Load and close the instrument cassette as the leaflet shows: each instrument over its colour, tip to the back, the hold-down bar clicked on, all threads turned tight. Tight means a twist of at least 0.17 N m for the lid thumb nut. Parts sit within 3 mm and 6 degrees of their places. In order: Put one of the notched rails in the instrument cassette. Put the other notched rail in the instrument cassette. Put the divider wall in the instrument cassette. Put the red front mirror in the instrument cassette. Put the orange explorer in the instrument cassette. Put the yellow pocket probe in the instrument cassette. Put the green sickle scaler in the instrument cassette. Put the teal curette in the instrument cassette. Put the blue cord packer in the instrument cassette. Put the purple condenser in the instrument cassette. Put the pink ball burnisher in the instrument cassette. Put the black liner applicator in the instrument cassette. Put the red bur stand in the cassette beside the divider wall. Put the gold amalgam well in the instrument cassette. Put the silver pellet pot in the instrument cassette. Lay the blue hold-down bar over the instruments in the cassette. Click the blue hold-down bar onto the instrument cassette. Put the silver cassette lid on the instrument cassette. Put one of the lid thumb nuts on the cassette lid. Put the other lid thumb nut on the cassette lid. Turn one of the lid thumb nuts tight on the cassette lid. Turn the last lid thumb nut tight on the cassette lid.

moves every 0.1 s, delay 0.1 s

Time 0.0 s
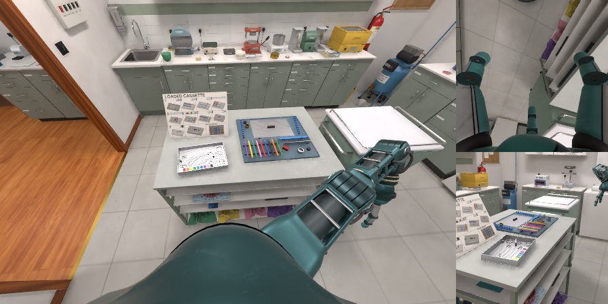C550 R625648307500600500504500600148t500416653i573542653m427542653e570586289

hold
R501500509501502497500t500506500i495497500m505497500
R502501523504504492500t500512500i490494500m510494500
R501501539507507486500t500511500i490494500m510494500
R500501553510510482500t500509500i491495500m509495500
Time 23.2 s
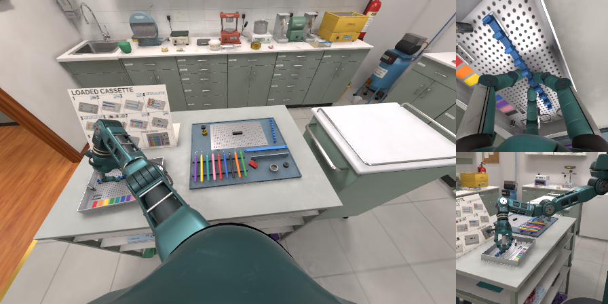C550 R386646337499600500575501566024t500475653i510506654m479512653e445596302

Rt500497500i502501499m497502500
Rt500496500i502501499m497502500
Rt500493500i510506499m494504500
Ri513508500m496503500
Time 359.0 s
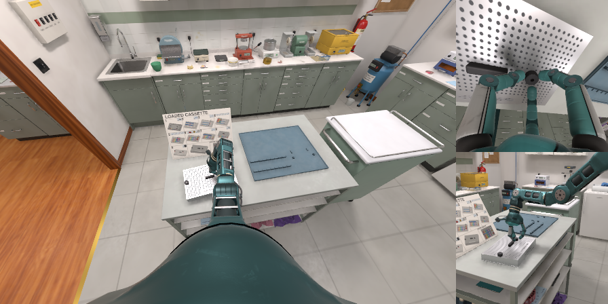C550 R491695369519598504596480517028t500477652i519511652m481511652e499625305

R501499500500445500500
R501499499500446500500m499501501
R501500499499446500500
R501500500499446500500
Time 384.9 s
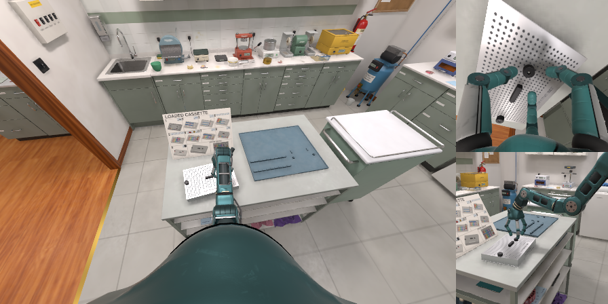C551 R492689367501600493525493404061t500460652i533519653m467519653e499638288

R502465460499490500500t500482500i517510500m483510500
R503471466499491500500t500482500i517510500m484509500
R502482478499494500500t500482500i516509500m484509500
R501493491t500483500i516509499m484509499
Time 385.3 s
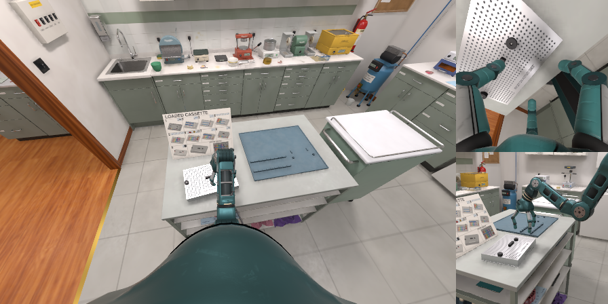C550 R493674351502600495539494408113t500435653i556532653m444532653e500643278

Rt500486500i515508499m485509499
Rt500491500
Rt500493500m495503500
Rt500497500
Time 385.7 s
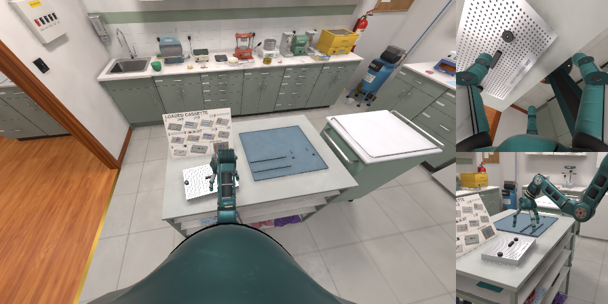C551 R493673349502600494540493409148t500418653i572542652m428541652e500643277

hold
hold
hold
hold
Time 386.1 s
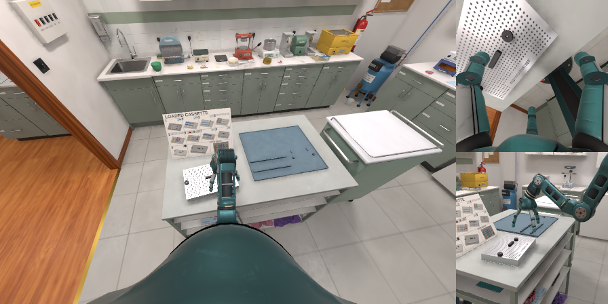C550 R493673350502600493540493409148t500415653i573542652m427542652e500643278

hold
hold
hold
hold
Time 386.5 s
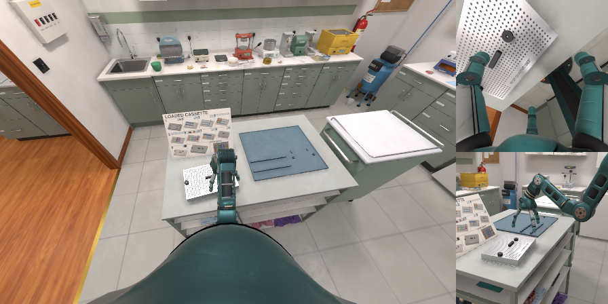C550 R493673350502600493540493409148t500415653i573542652m427542652e500643278

hold
hold
hold
hold
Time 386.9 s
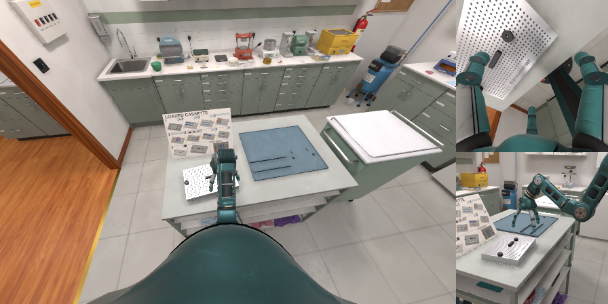C550 R493673350502600493540493409148t500415653i573542652m427542652e500643278

done
